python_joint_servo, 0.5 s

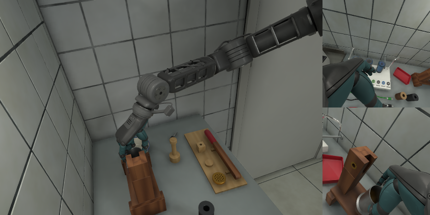R joints 52 34 -48 68 52 -56 6, 707 -266 176, 0 0 -100, 96 28 0, 29, tips 14 16 124, 15 77 125, 6 45 63, -10 43 56. L joints 34 50 -13 114 69 -90 71, 526 249 382, -10 -67 -74, -88 -29 38, 96, tips 15 12 123, 21 -106 124, 4 -106 125, -13 -107 122. Torso joints 534. Base. Camera 713 205 648, -19 -81 -55, -95 29 -10
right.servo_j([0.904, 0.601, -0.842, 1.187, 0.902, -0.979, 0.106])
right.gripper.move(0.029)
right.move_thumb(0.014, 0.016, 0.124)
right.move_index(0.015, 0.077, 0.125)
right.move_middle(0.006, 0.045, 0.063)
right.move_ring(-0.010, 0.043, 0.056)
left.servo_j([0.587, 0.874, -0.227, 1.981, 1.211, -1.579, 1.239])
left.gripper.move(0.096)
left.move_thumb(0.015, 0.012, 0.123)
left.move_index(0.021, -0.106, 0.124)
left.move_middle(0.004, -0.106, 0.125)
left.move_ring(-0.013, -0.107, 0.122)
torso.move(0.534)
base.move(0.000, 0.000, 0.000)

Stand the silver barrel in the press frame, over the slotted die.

right.servo_j([0.902, 0.447, -0.844, 1.202, 0.308, -1.363, 1.104])
right.gripper.move(0.014)
right.move_thumb(0.016, 0.031, 0.122)
right.move_index(0.017, 0.060, 0.122)
left.servo_j([0.585, 0.875, -0.226, 1.983, 1.212, -1.579, 1.240])
